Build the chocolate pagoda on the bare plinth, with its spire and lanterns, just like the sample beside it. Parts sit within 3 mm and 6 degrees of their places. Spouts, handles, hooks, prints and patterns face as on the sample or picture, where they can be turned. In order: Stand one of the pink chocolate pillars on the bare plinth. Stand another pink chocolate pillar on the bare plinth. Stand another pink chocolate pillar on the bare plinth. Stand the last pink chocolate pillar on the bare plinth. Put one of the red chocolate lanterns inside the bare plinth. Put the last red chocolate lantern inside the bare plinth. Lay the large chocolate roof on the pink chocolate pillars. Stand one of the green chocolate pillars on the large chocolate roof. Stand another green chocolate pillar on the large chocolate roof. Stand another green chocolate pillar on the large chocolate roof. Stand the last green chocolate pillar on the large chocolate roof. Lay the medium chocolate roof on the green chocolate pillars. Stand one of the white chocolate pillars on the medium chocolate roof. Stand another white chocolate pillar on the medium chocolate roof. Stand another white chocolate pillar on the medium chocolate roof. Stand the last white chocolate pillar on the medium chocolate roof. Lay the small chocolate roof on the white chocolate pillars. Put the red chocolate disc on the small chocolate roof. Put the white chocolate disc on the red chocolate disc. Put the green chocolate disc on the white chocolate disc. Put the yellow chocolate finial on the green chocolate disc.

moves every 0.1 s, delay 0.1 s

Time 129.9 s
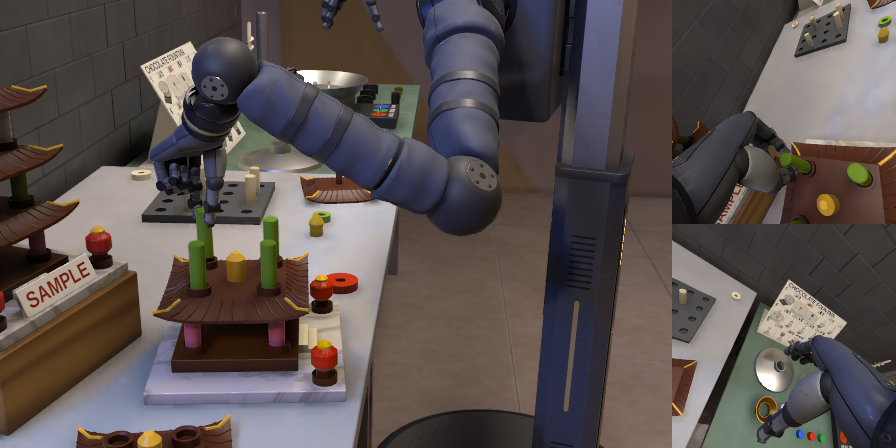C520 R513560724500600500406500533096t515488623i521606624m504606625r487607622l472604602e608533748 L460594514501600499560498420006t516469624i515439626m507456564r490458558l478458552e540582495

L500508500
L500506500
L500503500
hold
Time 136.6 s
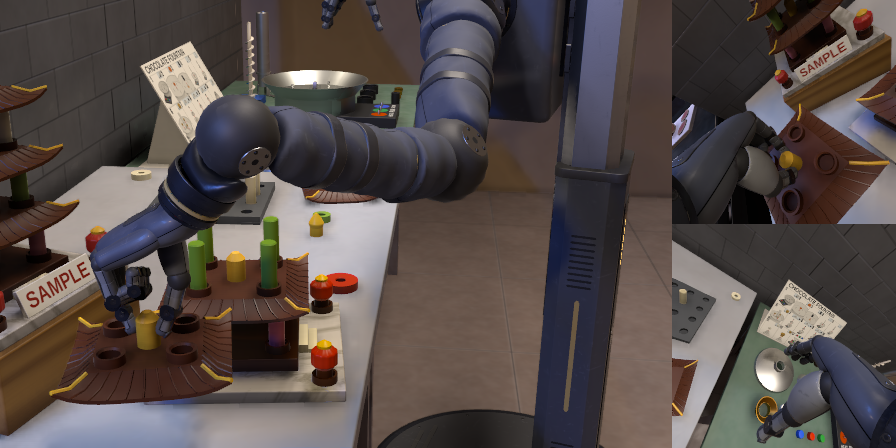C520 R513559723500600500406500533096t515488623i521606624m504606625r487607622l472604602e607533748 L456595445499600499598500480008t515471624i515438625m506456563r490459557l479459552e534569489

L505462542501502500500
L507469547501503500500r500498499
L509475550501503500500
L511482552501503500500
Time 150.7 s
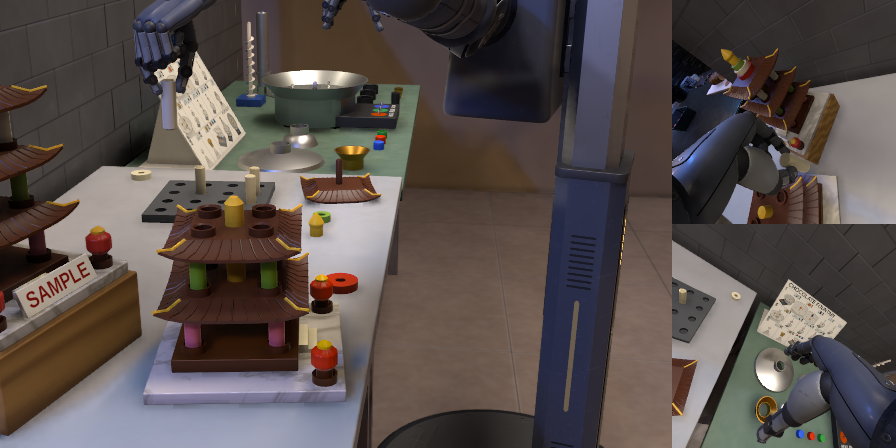C520 R513559724500600500406500533096t515488623i521606624m504606625r487607622l472604602e608533748 L448556535500600500584500554007t515470624i516439625m507456565r490458558l479459552e521519486

L515500474500481500500
L516500474499481500500
L517502474499481499500
L518503473500481499500
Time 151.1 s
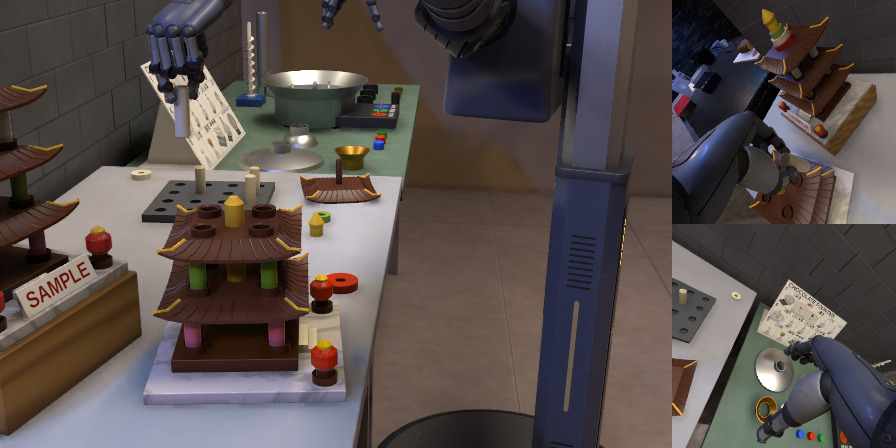C520 R513559724500600500406500533096t515488623i521606624m504606625r487607622l472604602e608533748 L455557524500600500566500575007t515470624i516439625m507456565r490458558l479459552e529511486

L519504471500481500500
L518504474500483500500
L511502486
L504501496
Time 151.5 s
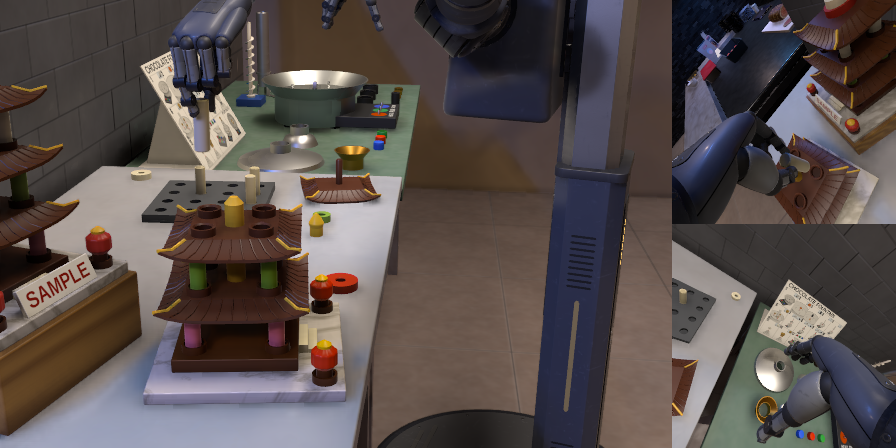C520 R513559724500600500406500533096t515488623i521606624m504606625r487607622l472604602e608533748 L462558513500600501545499589007t515470624i516439625m507456565r490458558l479459552e538505486

hold
hold
L500499500500499500500
hold
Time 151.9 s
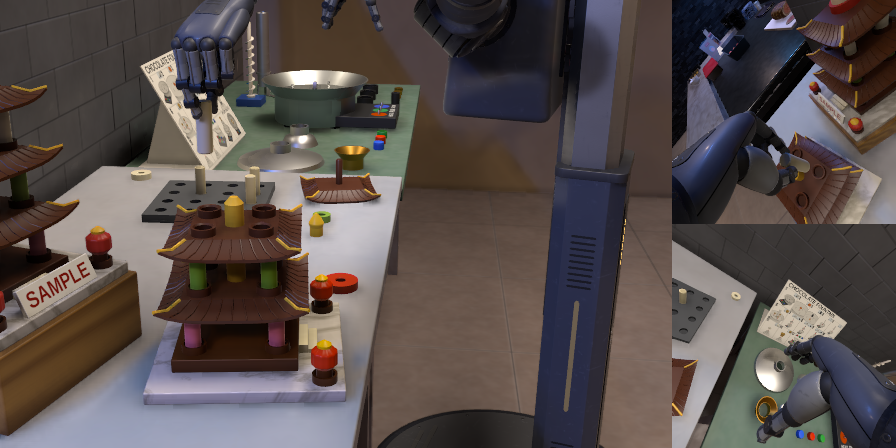C520 R513560724500600500406500533096t515488623i521606624m504606625r487607622l472604602e608533748 L463559512500600500545499590007t515470624i516439625m507456565r490458558l479459552e539505487

L508503491500494500500t502493498i501506498r500499499
L518508478500487500500
L527512470500483500500
L532516468500483500500
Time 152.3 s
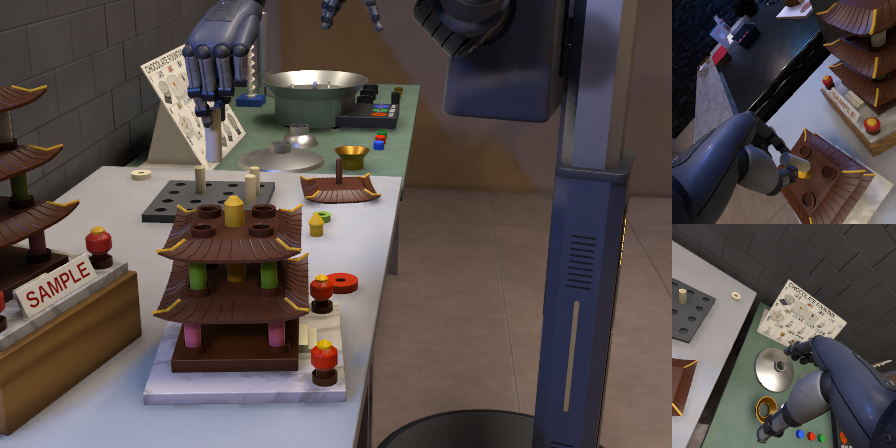C520 R513560724500600500406500533096t515488623i521606624m504606625r487607622l472604602e608533748 L468561506500600501532499595007t516469624i516439625m507456565r490458557l479459552e543503487

L530520472500488500500
L525522478
L516520486
L508516493
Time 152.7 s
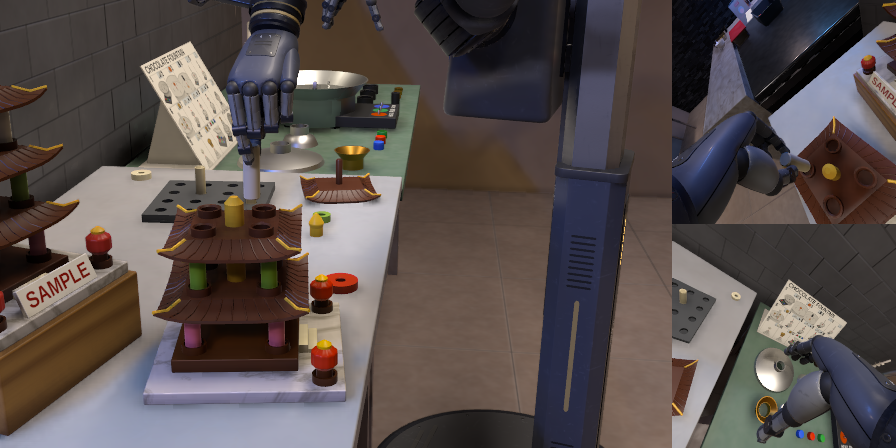C520 R513559724500600500406500533096t515488623i521606624m504606625r487607622l472604602e608533748 L480569495500600501519499598007t516469624i516439625m507456565r490458557l479459552e555500489

L503510498
hold
hold
hold
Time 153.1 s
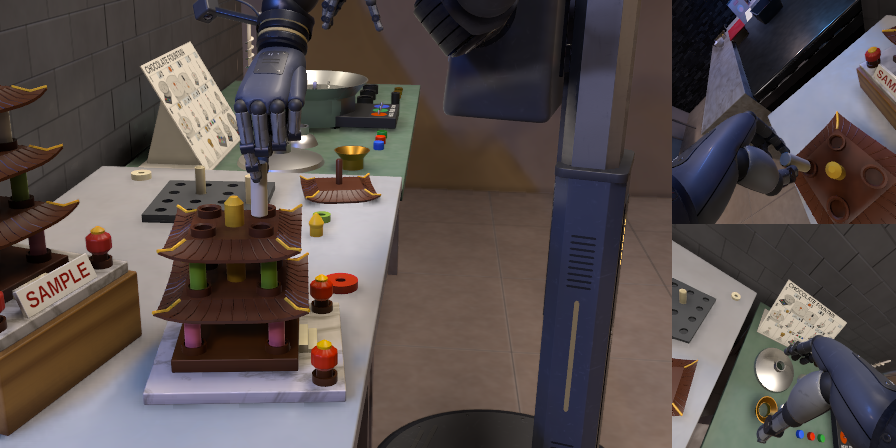C520 R513560724500600500406500533096t515488623i521606624m504606625r487607622l472604602e608533748 L481573495500600501519499598007t516469624i516439625m507456565r490458557l479459552e557500489

L500502500500500499500
L500504500t499493498
L500506500500500499500
L500507500
L500508500
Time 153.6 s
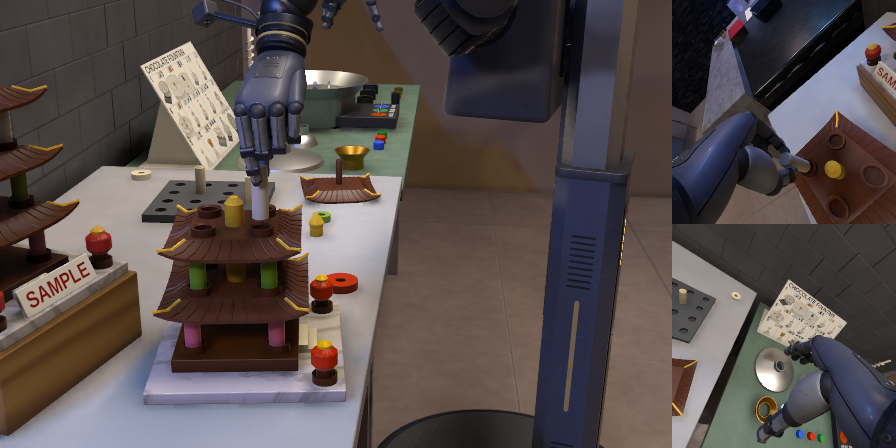C520 R513560724500600500406500533096t515488623i521606624m504606625r487607622l472604602e608533748 L481575495501600501519499598007t515469624i516439625m507456565r490458557l479459552e556500489

L500509500
L500508500
L500506500
L500503500
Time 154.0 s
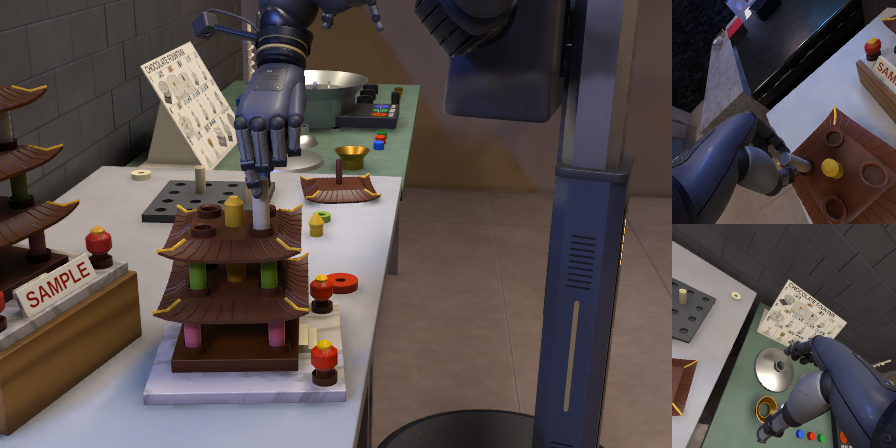C520 R513559724500600500406500533096t515488623i521606624m504606625r487607622l472604602e608533748 L481578495501600501519499598007t515469624i516439625m507456565r490458557l479459552e554500488

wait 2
Lt500497499i500504499
L500501500t500499500i500501500
Lt500501500i500498500
L500499500t500503500i500497500
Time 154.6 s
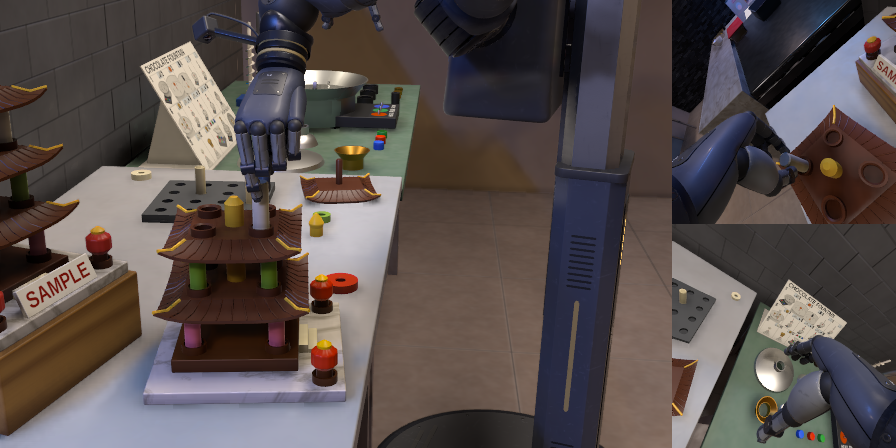C520 R513559724500600500406500533096t515488623i521606624m504606625r487607622l472604602e608533748 L481579495501600501519499598007t515470624i515439625m507456565r490458557l479459552e554501488

L500494500t500504500i500496500
L500489500t500506500i500494500m500500502r500500502l500500502
L497488501t500504500r500502503l500501502
L491490504500502500500i499496500m500501507r500503504l500501505
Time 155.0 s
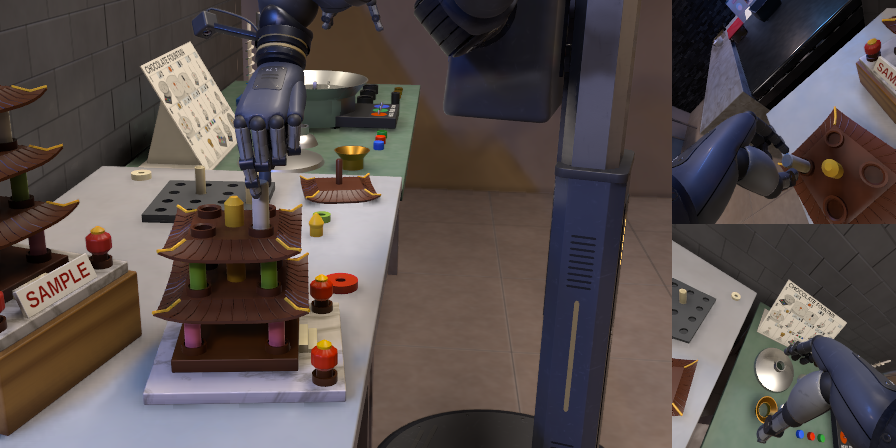C520 R513560724500600500406500533096t515488623i521606624m504606625r487607622l472604602e608533748 L481577495501600501519499598014t515474624i515434625m507456565r490458557l479459552e555500489

L479497511500505500500m500501507r500502504
L468504519501507500500i500499500m500500503r500502503l500500503
L460508526501510500500m500500502r500500502l500500502
L458508531500512500500m500500502r500500502
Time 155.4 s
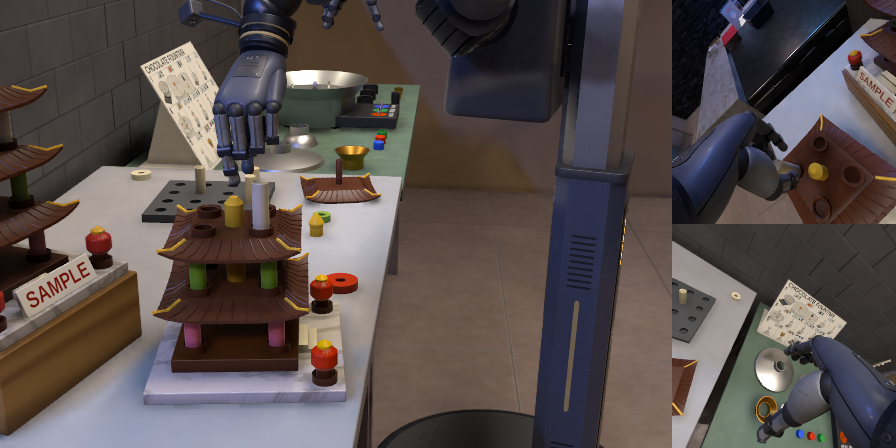C520 R513559724500600500406500533096t515488623i521606624m504606625r487607622l472604602e608533748 L473575499501600501525499597018t515476624i515430625m507457572r490461563l478460557e547503487

L460508535500514501500
L463507538501516501500r500500502l501500501
L466507540501517501500
L468507542501518501500r500499501
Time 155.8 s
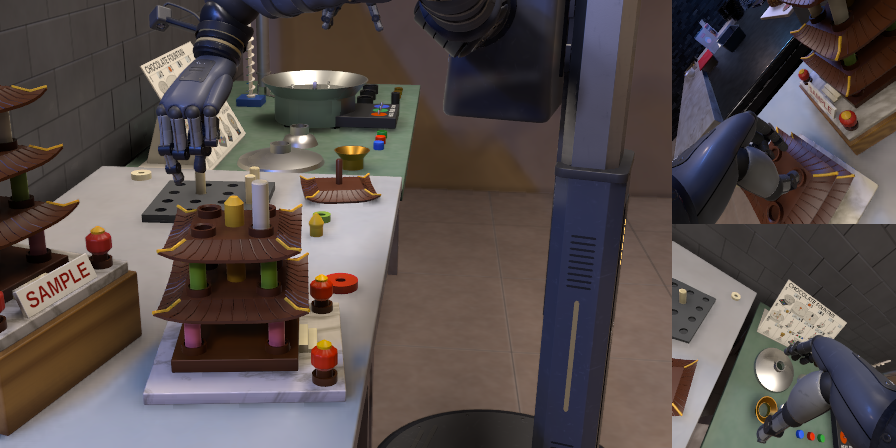C520 R513560724500600500406500533096t515488623i521606624m504606625r487607622l472604602e608533748 L455578513502600501544498590018t515476624i515430625m507457573r490461565l478460558e528515485

L471507543501518501500r500499501l500501501
L475506544501518501500
L479506545501518501500
L482505545501518501500
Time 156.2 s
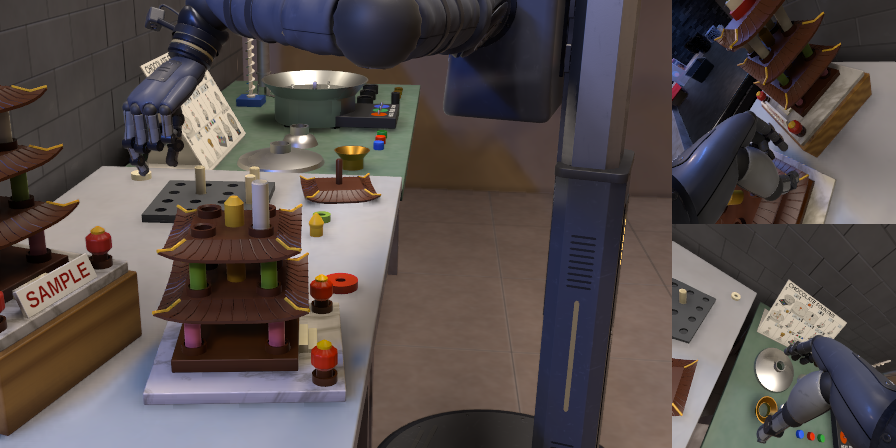C520 R513559724500600500406500533096t515488623i521606624m504606625r487607622l472604602e608533748 L443581532502600502566497575018t515476624i515430625m507457574r490460566l479461560e512534488

L485505545501519501500e474532519
L488505546501519501500e476526520
L491505547501518501500e477524522
L494505548501518501500e478522523
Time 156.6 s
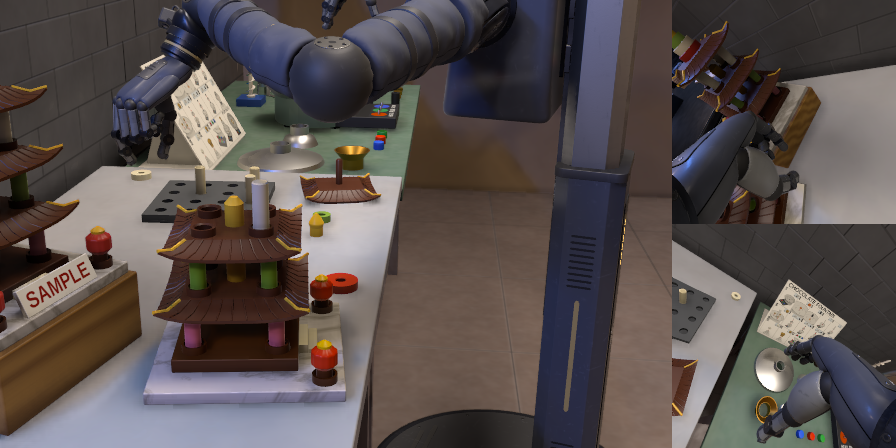C520 R513560724500600500406500533096t515488623i521606624m504606625r487607622l472604602e607533748 L437583548502600503582497557018t515476624i515430625m507457574r490460566l479461560e500549496

L497505548501518501500
L499506549501518501500
L502506551501518500500
L505506552501519500500
